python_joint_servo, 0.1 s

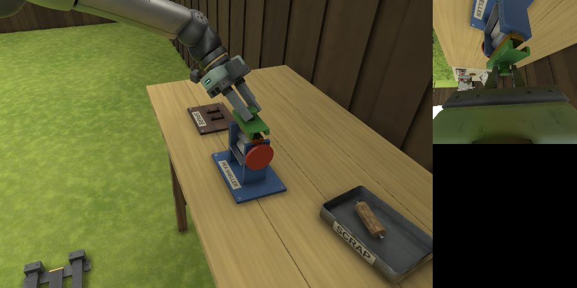R joints -36 50 -22 69 -34 57 96, 720 132 186, 41 -59 -70, 82 57 0, 28. Torso joints 518. Base. Camera 453 -414 544, 26 76 -60, 95 -33 -1
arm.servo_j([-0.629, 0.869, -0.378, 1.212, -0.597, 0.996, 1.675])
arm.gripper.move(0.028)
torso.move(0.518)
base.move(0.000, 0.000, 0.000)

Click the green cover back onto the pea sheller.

arm.servo_j([-0.629, 0.880, -0.377, 1.204, -0.597, 1.002, 1.674])
arm.gripper.move(0.019)
